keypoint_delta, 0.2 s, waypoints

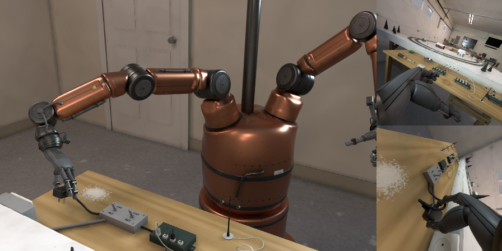R -351 530 880, -16 95 -26, 80 -3 -60, 56, tips 14 20 106, 22 62 105, 3 114 97, -15 118 86. L 481 423 919, -90 35 -26, -27 3 96, 81, tips 13 10 103, 18 -89 104, 3 -89 105, -11 -90 102. Camera 1358, 0 36 93, 100 0 0

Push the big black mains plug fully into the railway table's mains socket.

R494497500507497483483497501t502515496i497485497m500500500r500499501 L500500500
